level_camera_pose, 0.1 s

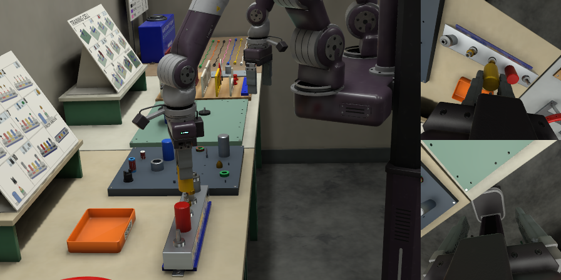R 127 493 1788, 0 100 0, 51 0 86, 94. L -86 506 1185, -1 100 6, 20 6 -98, 31. Base. Camera 648, -2 35 94, 100 6 0
R532623697500600500551500586094 L479627546499600506520506402031 B500500500

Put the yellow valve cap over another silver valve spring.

L479629546499600506520506402001
